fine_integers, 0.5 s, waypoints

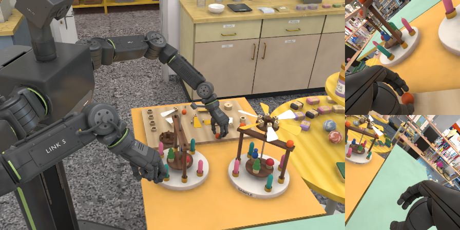R 454 -250 334, 0 0 -100, 99 17 0, 30, tips 12 18 104, 20 61 105, 6 60 105, -8 34 55, -18 33 50. L 555 363 38, 0 0 -100, -84 54 -1, 22, tips 13 -22 105, 20 -57 106, 6 -57 105, -9 -34 56, -18 -33 50. Base. Camera 668 -802 909, -22 80 -56, 97 26 -1
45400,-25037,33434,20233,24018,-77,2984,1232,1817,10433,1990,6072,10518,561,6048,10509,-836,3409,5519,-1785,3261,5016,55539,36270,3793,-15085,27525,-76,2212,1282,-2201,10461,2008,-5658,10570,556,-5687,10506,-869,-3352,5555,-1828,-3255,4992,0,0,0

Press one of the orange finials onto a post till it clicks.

45384,-25032,33441,20235,24021,-74,3000,1236,1804,10434,2001,6021,10501,556,6022,10512,-868,3401,5454,-1729,3274,4964,55555,36248,3607,-15084,27524,-76,198,1375,-3373,10211,1953,-4810,10425,457,-5005,10376,-848,-3352,5262,-1779,-3253,4741,-8,11,0
